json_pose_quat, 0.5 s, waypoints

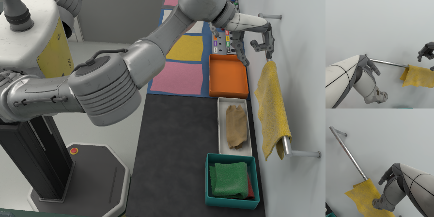R 730 -79 504, 34 -26 -90, 93 21 29, 28, tips 14 20 134, 17 81 135, 6 47 80, -11 44 71. L 676 149 426, 27 -78 -56, -96 -15 -24, 35, tips 13 -15 134, 16 -86 135, 7 -47 80, -11 -43 71. Base. Camera 525 -720 1036, -5 64 -77, 100 7 0
{"right": {"position": [0.730, -0.079, 0.504], "rotation": [0.220, 0.627, 0.747, 0.009], "gripper": 0.028, "thumb": [0.014, 0.020, 0.134], "index": [0.017, 0.081, 0.135], "middle": [0.006, 0.047, 0.080], "ring": [-0.011, 0.044, 0.071]}, "left": {"position": [0.676, 0.149, 0.426], "rotation": [0.213, 0.634, -0.615, 0.418], "gripper": 0.035, "thumb": [0.013, -0.015, 0.134], "index": [0.016, -0.086, 0.135], "middle": [0.007, -0.047, 0.080], "ring": [-0.011, -0.043, 0.071]}, "base": [0.000, 0.000, 0.000]}

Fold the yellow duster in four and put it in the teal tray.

{"right": {"position": [0.769, -0.055, 0.492], "rotation": [0.301, 0.711, 0.635, -0.037], "thumb": [0.014, 0.019, 0.134], "index": [0.017, 0.082, 0.135], "ring": [-0.010, 0.043, 0.071]}, "left": {"position": [0.691, 0.148, 0.431], "rotation": [0.242, 0.629, -0.603, 0.427], "thumb": [0.013, -0.016, 0.134], "index": [0.016, -0.086, 0.136]}}
